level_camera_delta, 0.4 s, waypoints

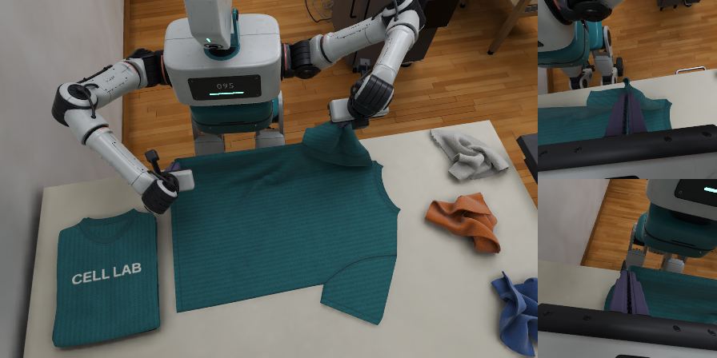R -288 952 530, -11 72 69, 99 0 16, 3. L 186 839 603, -6 92 39, 99 0 16, 5. Base. Camera 1871, -2 89 46, 100 2 0

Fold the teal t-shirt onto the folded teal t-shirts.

R497510513501500501498 L496515526500500500499 B500500500
